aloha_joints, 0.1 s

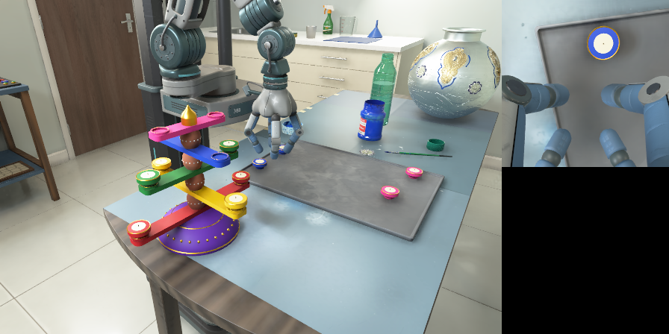R joints 75 -89 16 131 0 33 -31, 386 -94 99, -1 0 -100, 72 69 -1, 52, tips 0 -36 157, 35 0 158, 0 36 158, -35 0 158. Torso joints 579. Base. Camera 913 -748 458, -61 66 -45, 73 68 -1
[1.314, -1.546, 0.285, 2.288, 0.001, 0.574, -0.534, 0.33, 0.000, -0.036, 0.157, 0.035, 0.000, 0.158, 0.000, 0.036, 0.158, -0.035, 0.000, 0.158, 0.579, 0.000, 0.000, 0.000]

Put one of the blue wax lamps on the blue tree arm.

[1.267, -1.564, 0.308, 2.277, -0.002, 0.555, -0.469, 0.33, 0.000, -0.036, 0.157, 0.035, 0.000, 0.158, 0.000, 0.037, 0.158, -0.036, 0.000, 0.157, 0.579, 0.000, 0.000, 0.000]
